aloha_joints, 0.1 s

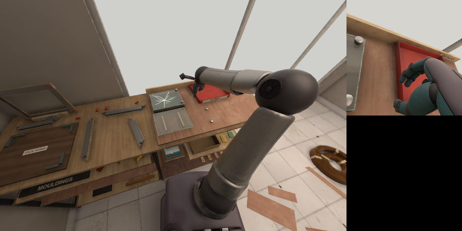R joints 35 30 45 92 -50 37 47, 629 -28 102, -1 1 -100, 97 -24 -1, 32, tips 15 24 124, 23 71 125, 6 71 125, -10 40 66, -22 39 60. Torso joints 592. Base. Camera 19 150 613, 64 -3 -77, -5 -100 0
[0.608, 0.529, 0.778, 1.612, -0.874, 0.646, 0.814, 0.34, 0.015, 0.024, 0.124, 0.023, 0.071, 0.125, 0.006, 0.071, 0.125, -0.010, 0.040, 0.066, -0.022, 0.039, 0.060, 0.592, 0.000, 0.000, 0.000]

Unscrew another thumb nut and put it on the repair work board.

[0.194, 0.647, 0.554, 1.346, -1.008, 1.001, 1.360, 0.34, 0.015, 0.023, 0.124, 0.023, 0.071, 0.125, 0.006, 0.071, 0.125, -0.010, 0.041, 0.066, -0.021, 0.039, 0.059, 0.591, 0.000, 0.000, 0.000]
